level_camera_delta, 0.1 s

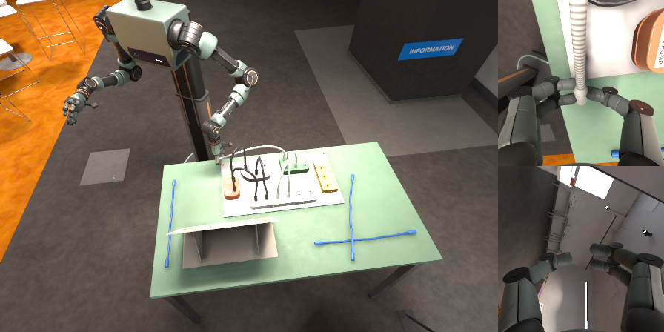R -821 766 891, 2 1 -100, 40 -92 0, 23, tips 0 -20 129, 12 19 131, -12 20 131. L -200 1129 938, 7 100 0, -6 1 -100, 9, tips 0 14 128, 12 -12 130, -12 -13 130. Base. Camera 1188, -3 78 62, 100 4 0

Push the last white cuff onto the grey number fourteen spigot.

R500500500t500500500i500500500m500500500 L509499501499502497491t500487492i500512494m500513494 B500500500
